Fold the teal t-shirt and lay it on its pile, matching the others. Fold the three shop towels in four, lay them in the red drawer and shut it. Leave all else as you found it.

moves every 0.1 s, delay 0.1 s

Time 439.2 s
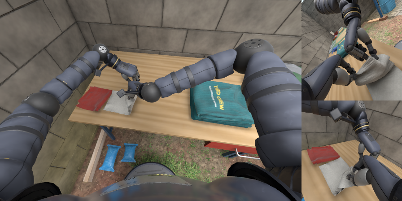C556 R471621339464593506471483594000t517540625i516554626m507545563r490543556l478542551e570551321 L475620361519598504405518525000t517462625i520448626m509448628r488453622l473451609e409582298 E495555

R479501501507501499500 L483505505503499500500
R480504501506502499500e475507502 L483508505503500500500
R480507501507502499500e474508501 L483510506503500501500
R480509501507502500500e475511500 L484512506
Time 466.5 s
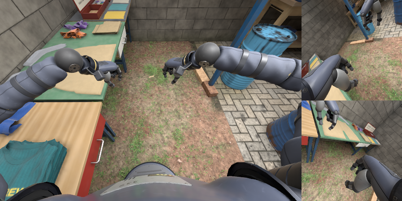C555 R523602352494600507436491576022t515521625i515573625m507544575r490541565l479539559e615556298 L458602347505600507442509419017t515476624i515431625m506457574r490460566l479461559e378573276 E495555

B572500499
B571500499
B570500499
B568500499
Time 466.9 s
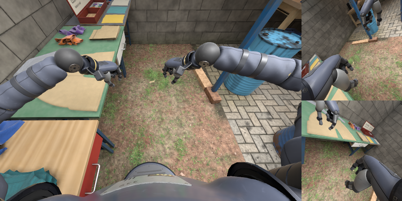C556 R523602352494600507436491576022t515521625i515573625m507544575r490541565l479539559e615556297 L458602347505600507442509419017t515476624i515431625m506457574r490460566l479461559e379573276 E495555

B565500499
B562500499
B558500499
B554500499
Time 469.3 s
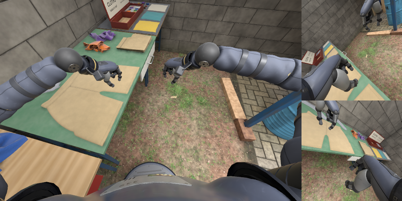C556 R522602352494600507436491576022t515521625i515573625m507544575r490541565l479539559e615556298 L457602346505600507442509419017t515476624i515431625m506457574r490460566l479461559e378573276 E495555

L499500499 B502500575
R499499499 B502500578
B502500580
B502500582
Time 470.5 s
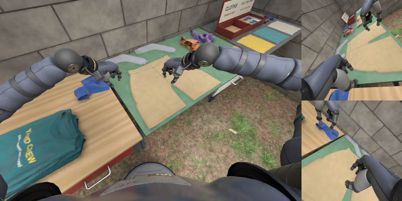C556 R522602352494600507436491576022t515521625i515573625m507544575r490541565l479539559e614556298 L457602346505600507442509419017t515476624i515431625m506457574r490460566l479461559e378573275 E495555

B501500564
B501500559
B502500553
R501500500 L501500500 B502500547
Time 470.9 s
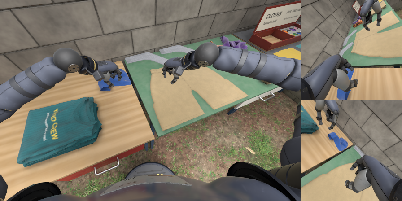C556 R522602352494600507436491576022t515521625i515573625m507544575r490541565l479539559e615556298 L457602346505600507442509419017t515476624i515431625m506457574r490460566l479461559e378573275 E495555

B501500541
L501500500 B501500535
R501499499 B501500528
L501499500 B500500520
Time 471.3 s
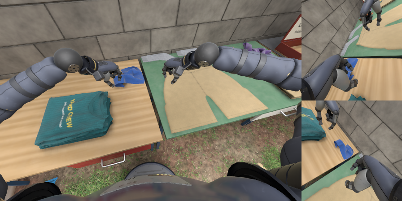C556 R522602352494600507436491576022t515521625i515573625m507544575r490541565l479539559e615556298 L457602346505600507442509419017t515476624i515431625m506457574r490460566l479461559e378573276 E495555

R501500500 B500500512
R502500500 L502500500 B500500505
hold
hold
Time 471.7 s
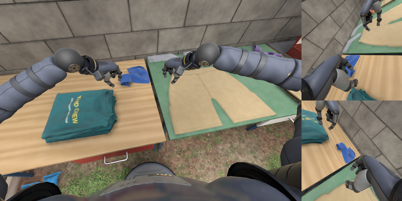C556 R523602352494600507436491576022t515521625i515573625m507544575r490541565l479539559e615556298 L458602347505600507442509419017t515476624i515431625m506457574r490460566l479461559e379573276 E495555

R500500499
hold
hold
hold
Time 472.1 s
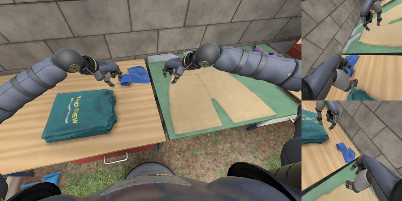C556 R523602352494600507436491576022t515521625i515573625m507544575r490541565l479539559e615556297 L458602347505600507442509419017t515476624i515431625m506457574r490460566l479461559e379573276 E495555

R497503504t500503500i500498500 L501503503500501501500t500498500i500502500
R494508509t500508499i500493499m500500498r500500499l500500499 L501507507501501502500t501492498i501508498m500500498r500500499l500500499
R490513515499500499500t500504499i500497499m499500500r500499500l500500501 L501512513501502503500t500497499i500503499m500500499r499500500l501500500
R488515519t500499500i499500500r500499501 L502515516501503503500t500492498i500507498m500500498r500500498l500500499
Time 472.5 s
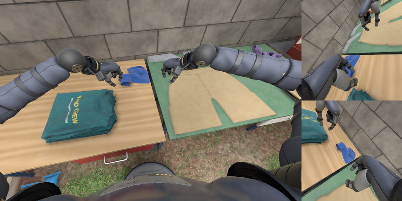C555 R521604355495600507436492576015t515526624i515569625m507544573r490541565l479539559e613557299 L458604349503600508441508420010t516471623i516436624m506457573r490460565l478461559e379574277 E495555

R486516521499500499500i500502501m500500501l500500501 L503516517501503504500t499501501i499499501m500500501r500500501l500500501
R486517520 L503516516502502504500t500497500i500504500m500500499r500500499l500500499
R487516520499500500500 L503515516502502504500t500505501i500495501m500500502r500500501l500500501
R487516520499501499500 L503516516501503504500i500496501
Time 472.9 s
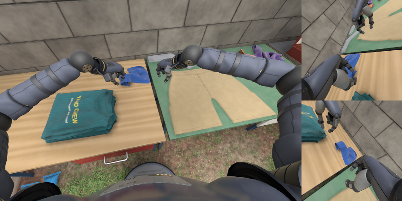C556 R515612364496600505435494576018t515524624i515570626m506543574r490540566l479539560e605560305 L459611356498600510438506422006t515469623i516438625m506457573r490460565l478461559e384576281 E495555

R487516520 L502516517501503504500r500500501
R487517520500500499500 L502516517502502504500t500502501
R487517520499500499500e479505511 L503515516502503504500
R487516520e478503511 L503515516502503504500
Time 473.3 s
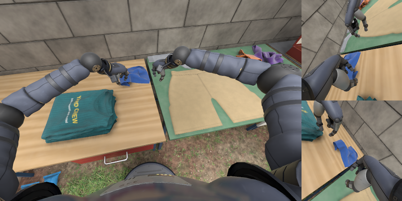C556 R509619373498600503436496577018t515524624i515570626m506543574r490540566l479539560e596564311 L460618364492599512434503425013t515473624i516433626m506457575r490460566l478461560e389578285 E495555

R487515520 L502515516502502504500
R487516520499500499500 L502516516501502504500
R487517520 L503516516501503504500
R486516520 L503515516502503504500
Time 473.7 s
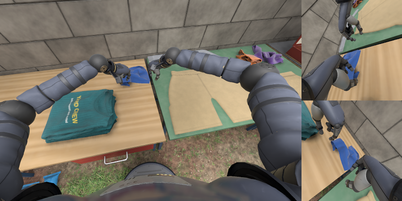C556 R503626382499600501436498577019t515524624i515570626m506543574r490540566l479539560e585566316 L461625371486598514431500428014t515474625i516433626m506457575r490460566l478461560e394580290 E495555

R487516520500501499500 L502515516502503504500
R487516520499501499500 L502516516502503504500
R486516520 L503516516502502504500
R487516520500500499500 L503515516502502504500
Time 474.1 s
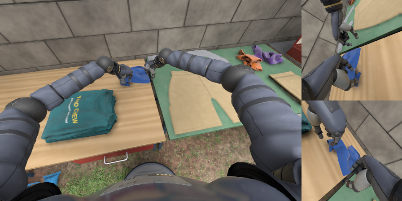C556 R497634391500600499436500577019t515524624i515570626m506543574r490540566l479539560e573570319 L462632379481597517428498431014t515474625i516433626m506457575r490460566l478461560e401582293 E495555

R489514519500500499500 L502514515501503504500
R490512516 L502511513501502503500
R492510511 L502508509501501502500
R495507507 L501506506501501501500
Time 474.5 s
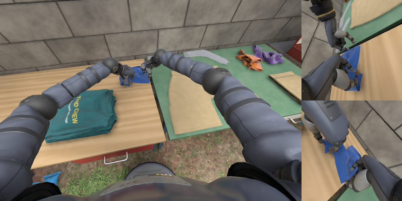C556 R492640398501600499436501577019t515524624i515570626m506543574r490540566l479539560e557574319 L462638385477595519426495433014t515474625i516433626m506457575r490460566l478461560e407583297 E495555

R498502504500500500500 L500503503501501501500
R499500502
hold
hold
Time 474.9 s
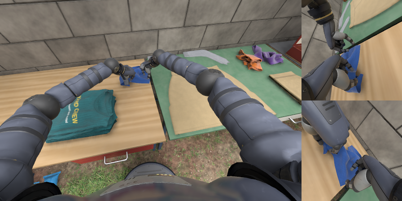C556 R492641400501600498436502577019t515524624i515570626m506543574r490540566l479539560e552575319 L462639386476595520425495434014t515474625i516433626m506457575r490460566l478461560e409583298 E495555

hold
hold
R500501500 L501501497500499500500
R500502500 L503503495501497501500
R500503500 L503506493502496502500
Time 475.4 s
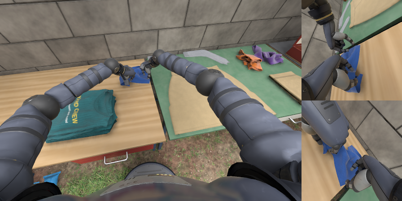C556 R492641400501600499436501577019t515524624i515570626m506543574r490540566l479539560e552575319 L463639385475595520426495433014t515474625i516433626m506457575r490460566l478461560e409584297 E495555

R500504500 L503507492502495502500e498502498
R500504500 L503507492502494502500
R500504500 L503507494502494502500
R500505500 L502508495502494502500
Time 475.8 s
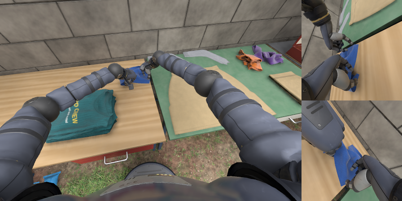C556 R492643400501600499436501577019t515524624i515570626m506543574r490540566l479539560e551576319 L464643382471593521432495427014t515474625i516433626m506457575r490460566l478461560e408585296 E495555

R500505500 L502507497502494502500
R501505500 L502507498502494503500
R501505500 L501508498502495503500
R500505500 L499508500501497501500
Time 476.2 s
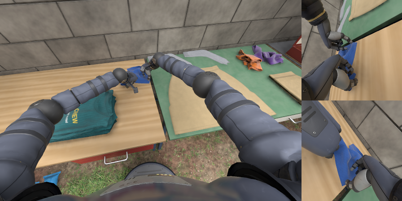C556 R492646400501600499436502577019t515524624i515570626m506543574r490540566l479539560e549577318 L464646381465592520439495421014t515474625i516433626m506457575r490460566l478461560e410588296 E495555

R499504500 L498508502
R499505500 L498508504
R500505500 L498508505
R501505500 L496506506
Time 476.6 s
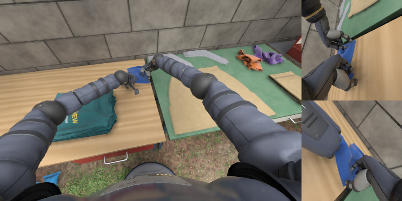C556 R491648400501600499436501577019t515524624i515570626m506543574r490540566l479539560e548578318 L464650382465591520441495420014t515474625i516433626m506457575r490460566l478461560e412590296 E495555

R501505500 L496503506
R500505500 L496501507
R500504500 L495501508i499499500
R499503500 L496501508
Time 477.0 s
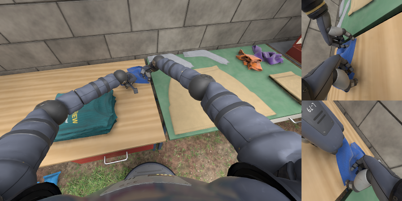C555 R492650400501600499436501577019t515524624i515570626m506543574r490540566l479539560e546579317 L462651385465591520440495420013t515474625i516434626m506457575r490460566l478461560e413590296 E495555

R500503500 L497501507
R500502500 L497501505
R500502500 L497501503
R500501500 L499501502i500498500
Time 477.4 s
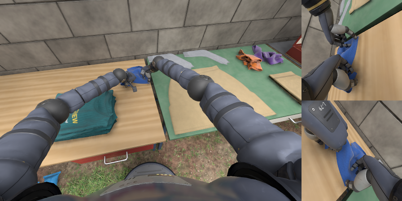C555 R491651400501600499436501577018t515524624i516570626m506543574r490540566l479539560e545580317 L460651388465591520440495420013t515474625i515434625m506457575r490460566l478461560e414589297 E495555

Ri499500500
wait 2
Li499497501
Rt500505500i500494500 Lt500494500i500502501
R500501501 Li500504501
Rt500505500i500493500 L500501501t500494500i501506500
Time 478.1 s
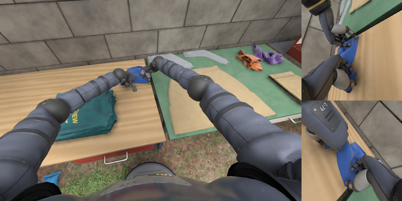C555 R491651400501600499436501577017t515524624i515570626m506543574r490540566l479539560e545580317 L460651388465591520440495420012t515472625i515434626m506457575r490460566l478461560e415589298 E495555

R498501502t500505500i501493500 L500502502t500495500i501508500
R498501502t500504500i501493500 Lt500495500i501508500
R498501502t500504500i501492500 L500502501t500495500i501508500
R498501503t500504500i501492499 L500502501t500495500i501509499
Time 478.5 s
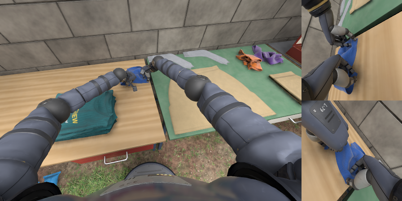C555 R491651401500600499436501577007t515531624i515562626m506544574r490540566l479539560e542579317 L461651389465591521440495420002t515465625i515440627m506457575r490460566l478461560e415589298 E495555

R497501503t500505500i501492499 L501502501t500495500i502510498
R498502502t500505500i501493499e470493494 L501502501t500494500i502509498
Rt500505500i501495499 L501501501t500493499i501507498
R499501499500500499500t500505500i501495499 L501501501t500492499
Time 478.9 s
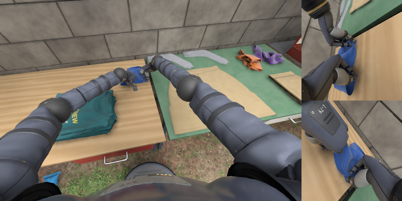C555 R490651402500600499436501577000t515535625i516553626m506543574r490540566l479539560e532577315 L461651389465591521440495420000t515461625i517447626m506457575r490460566l478461560e416589298 E495555

Rt500506500 Lt500495498i500504499
R500502500t500507500 Lt501485494i502514495m500500498r500500498l501500498
Rt500506499i500496499 Lt502475489i504523490m500500497r500500497
Rt502518493i503483493m500500498r500501498l500500498 Lt503472488i505525488m500500497r500500497l501500497
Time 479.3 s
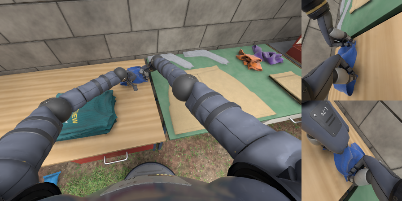C555 R490650402501600499436502577000t515537626i517553626m506543574r490540566l479539560e530576315 L461651390465591520440495420000t515461626i516448626m506457574r490460565l478461559e416589298 E495555

Rt503530486i505472486m500500497r500500497 Lt502480493i503517493m500500497r500500497
Rt505536482i507465481m500500497l501500497 Lm500500497r500500497l501499497
Ri507466481m500500497r500500497 Lt502477491i503520491m500500497r500500497
R500500502m500500497r500500497l501501497e515503502 L499501498t502474489i503524489m500500497r500500497l500500498
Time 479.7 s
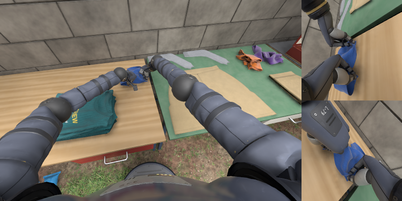C555 R490651402501600498436502577000t515539625i517552626m506544572r490540564l479539558e530576315 L461650390465591520440495420000t516461626i518448626m506457570r490460562l479461556e416589299 E495555

R501498500m500500497r500500497e530507506 L498500495500500499500t502471487i504527487m500500497r500499497l500500498
R502497497500500501500m500500497r500500497l500500498 L497497492500500498500t503469486i505529485m500500497l500500498
R502493497m500500497r500500497l500500498 L496494489500500497500t503470487i505527487m500500497r500499498l500499498
R502492496m500500497l500500498 L495493488500500497500t502479492i503519492m500500497r499499498l500499498
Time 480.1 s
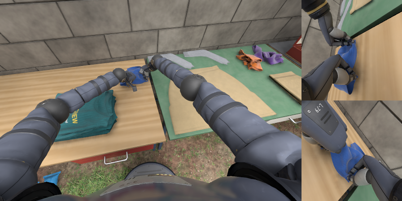C556 R490650401501600499436502577000t514539625i517551626m506544568r491540560l479540555e539578316 L461650387466592520440496420000t515461625i517448626m507456566r490459558l479460553e414589297 E495555

R501491497m500500497r499501498l500501498 L494493489500500496500t502480493i503517493m500499498
R501492497501500501500l500501498 L494493491500500496500r500499499l500499499
R502492496m500501498 L494492493500500497500t501482493m500499499r500498499
R503491496501500501500r500501499l500501499 L494492494500500496500t503480492i501518492
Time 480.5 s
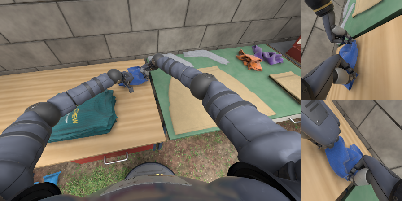C556 R491647400500600500436500577000t514539625i517551626m506544564r490541558l479541552e549578318 L459647383471594521440499420000t514458625i519450625m507456563r490458556l478459551e407589293 E495555

R503491496502500502500m500501499 L494491494500500495500t504477490i502522489
R503491495503500503500r500501499 L493491494500500494500t505474488i503525487
R504491494503500502500r500502499 L492490495500500494500t505472486i504528485e486494494
R504490494502500502500e520493501 L493490496500500495500t507469484i505530483
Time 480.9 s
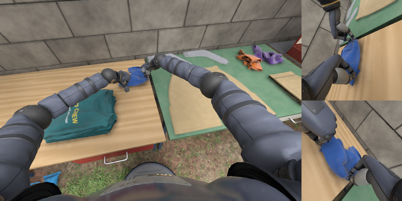C556 R492643398497600503436496577000t514539625i517551626m506545563r490541557l478542551e558577318 L456643380478595521440504420000t512457624i518451625m506455563r490457556l478458551e401588290 E495555

R503490494502500503500 L493489496500500495500t508468484i506531482
R504490494503500503500 L491489496500500494500t506493498i501506498
R505490494503500502500 L491489497500501494500t506507503i499490504m500501504r500501503l501501503
R504490494502500502500 L492490498500501495500m500502507r500502506l501502505
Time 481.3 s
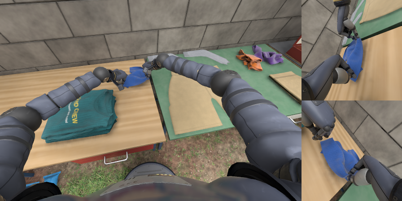C556 R494638396494600507437491577000t514539625i517551625m506545563r490543556l478542551e566575318 L453639378486597521441509420000t509449621i519461621m506455562r490457556l478458551e395586287 E495555

R503492494501500502500 L494490498500500495500m500501508r500502507l501502506
R503494495501500501500 L495492499500500496500i500492502m500500507r500501506l500501505
R503495497501500501500 L495495500t505506502r500501504
L498497500500500499500m500500503l500500502
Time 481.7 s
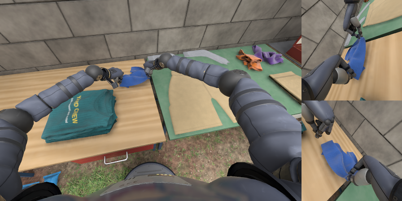C556 R495635394492599510437487577000t514539625i517551625m506545563r490543556l478542551e572574317 L450635378493597521441513420000t508452622i519456623m506456571r490459563l479461557e391585284 E495555

Li500492503
Lr500500501
Lm500500501
Lt504505502i501492502
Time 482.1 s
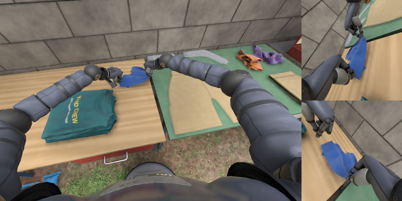C556 R495634393491599510437486576000t514539625i517551625m506545563r490543556l478542551e573574317 L449634378494598521441514420000t508453622i519456623m506456574r490460565l479461559e391584284 E495555

hold
R500499500501500500500
hold
R501500500 Lt503504501
hold
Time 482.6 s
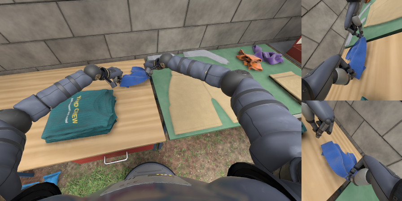C556 R495634393491599511437486576000t514539625i517551625m506545563r490543556l478542551e574574317 L449634378494598521441514420000t508454622i520455624m506456574r490460566l479461559e391584284 E495555

hold
Lt503503501i501494502
Lm500500499
Lr500500499
Lt502502501i501494502l500500499
Lm500500499
Li501494502
Lt502503501
hold
hold
Lt502502501
Lr500500499
Lm500500499
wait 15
R498494499 L497496498500501499500i501495502
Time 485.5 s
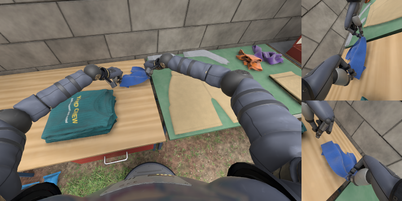C556 R495634393491599511437486576000t514539625i517551625m506545563r490543556l478542551e574574317 L449634378494598521441514420000t509455622i521454624m506456572r490460564l478461558e391584284 E495555

R495487498501501501500 L493491496500502498500t502507502i501492503m500500501r500500501
R492479497502501501500 L489487494500503496500t501517502i500483503m500500502l501500501
R490474496502501501500 L487484493500504495500t501523501i499478502r500500502
R490472496503501502500 L485483492499504495500t501518500i498479500
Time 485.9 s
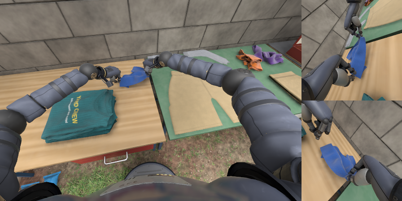C556 R493629393490599512438484577000t514539625i517551625m506545563r490543556l478542551e574572317 L447631376498598521439516422000t510462624i521447626m506456573r490460565l479461559e388583282 E495555

R491473496503501502500e503489502 L486484492499504495500t502510500i498484499m500500501
R493472496502502502500e504485502 L487485492499504494500t502504500i498494498
R493472495502502502500e503488502 L487485492500504494500t502501500i498500499
R494472495502501502500 L486486492500503495500i498502499
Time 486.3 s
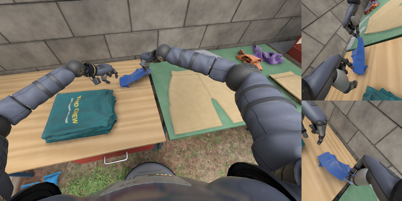C556 R489617391488598516440479577000t514539625i517551625m506545563r490543556l478542551e576567318 L441624373507598520436520426023t512479624i519425627m506456574r490460566l479461559e382579277 E495555

R495472495502501502500 L487487492499503495500t502500501i498501500
R496471496503501502500 L488488491499504495500
R497473495503501502500 L488488492500504495500i499500500
R498472495504502502500 L489489491502503496500
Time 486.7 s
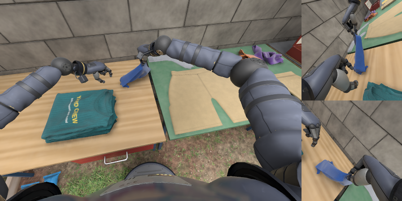C556 R487604389485597521442475577000t515539625i517551625m506545563r490543556l478542551e577563319 L436618369516597519434525429023t514480624i516427626m506456574r490460566l479461559e378577272 E495555

R499472495504502502500 L489490491503502496500t501499500i499500500
R499472494504502503500e507489499 L489489490503502496500
R499471494504502503500 L490490490503502496500
R500472494504501503500 L490490491504502496500
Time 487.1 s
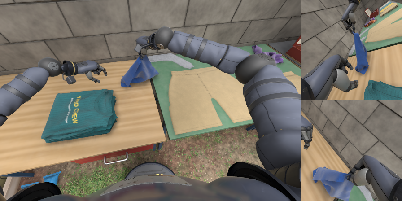C556 R486592387482595527445468577000t515539625i517551625m506545563r490543556l478542551e580559318 L431613365523595522433532433022t515479625i515427626m506456574r490460566l479461559e374576266 E495555

R499472493505501503500 L490491491504501496500
R499472493505502503500 L490491490504501496500
R500472493504502503500 L490492490504502496500
R500472493504502503500 L491492490503502496500
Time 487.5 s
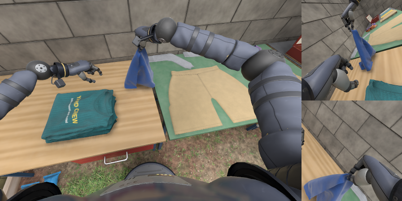C556 R486579385479592534449460576000t515538625i517551625m506545563r490543556l478542551e582556318 L427609361529592528434540436022t515479625i515427626m506456574r490460566l479461559e370576259 E495555

R500472493504502503500 L492493491503502496500
R500475494504501503500e504489499 L492494491503502497500
R500478494504501503500 L494495492503502497500e496497490
R500483495503501502500 L496496494502501497500
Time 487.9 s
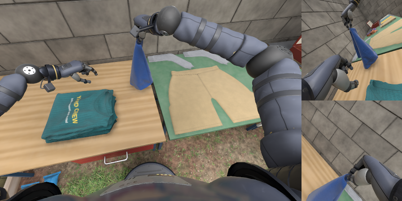C556 R486567382475588540453453575000t515538625i517551625m506545563r490543556l478542551e584552318 L423605357534588531435547441022t515479625i515427626m506456574r490460566l479461559e368576254 E495555

R501489497 L497498496
R501495499 L499500498501500499500
R500498500
R500499500501500500500 L500500500
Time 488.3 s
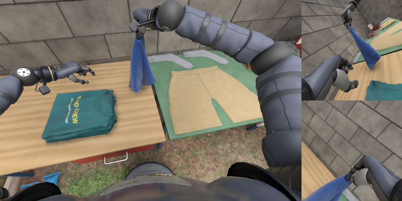C556 R486562381474587543454450574000t515538625i517551625m506545563r490543556l478542551e585551317 L422604355537587533435550442022t515479625i515427626m506456574r490460566l479461559e367575251 E495555

hold
hold
hold
hold
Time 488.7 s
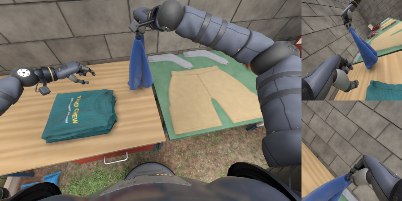C556 R486562381474586543454450573000t515538625i517551625m506545563r490543556l478542551e585551317 L422604355538586533436550442022t515479625i515427626m506456574r490460566l479461559e367575251 E495555

hold
hold
hold
hold
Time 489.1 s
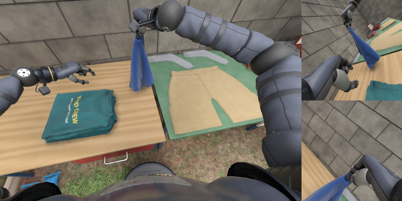C556 R486562381474586543454450573000t515538625i517551625m506545563r490543556l478542551e585551317 L422604355538586533436550442022t515479625i515427626m506456574r490460566l479461559e367575251 E495555

R500500500
hold
hold
hold
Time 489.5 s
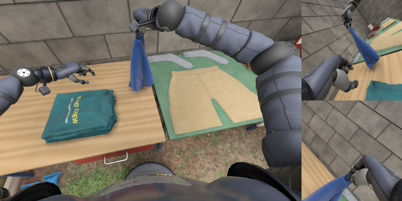C556 R486562381474586543454450573000t515538625i517551625m506545563r490543556l478542551e585551317 L422604355538586533436550442022t515479625i515427626m506456574r490460566l479461559e367575251 E495555

hold
hold
hold
hold
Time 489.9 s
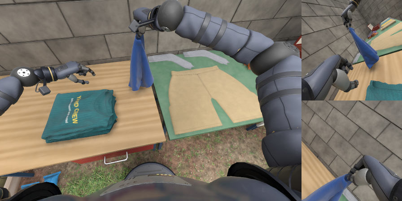C556 R486562381474586543454450573000t515538625i517551625m506545563r490543556l478542551e585551317 L422604355538586533436550442022t515479625i515427626m506456574r490460566l479461559e367575251 E495555

hold
hold
hold
hold
